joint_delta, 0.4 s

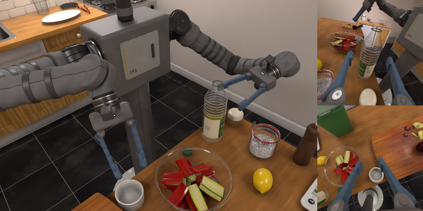R joints 126 71 -108 135 -135 100 -134, 482 -322 220, 56 -10 -82, -22 -97 -3, 52. L joints 33 39 -15 101 -94 113 -92, 441 145 181, -27 -93 -26, -96 26 6, 109. Camera 845 -486 728, -62 46 -63, 63 77 -6

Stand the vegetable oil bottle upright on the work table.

L533545504437514567434500
